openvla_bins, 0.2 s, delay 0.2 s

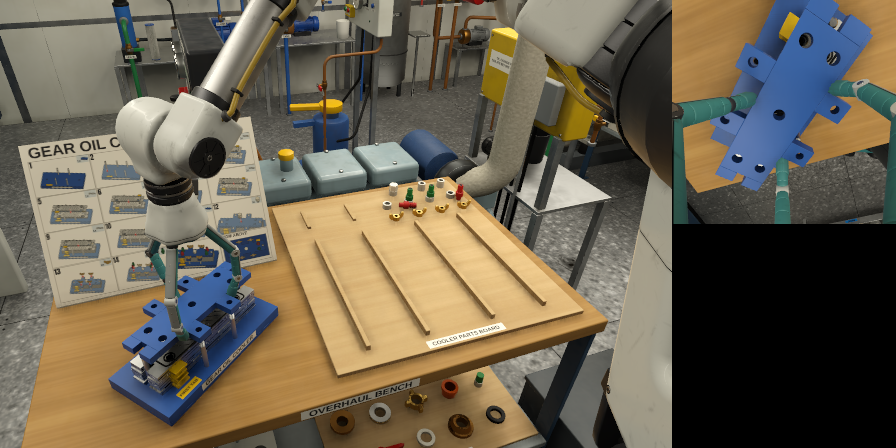R -222 129 747, -1 83 56, 87 29 -41, 88, tips 0 -38 199, 51 27 200, -50 26 200. Base. Camera 1483, 1 -83 -56

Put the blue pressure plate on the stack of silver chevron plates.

128 131 130 129 129 127 107 128 128 128 128 128 128 128 128 128 128 128 128
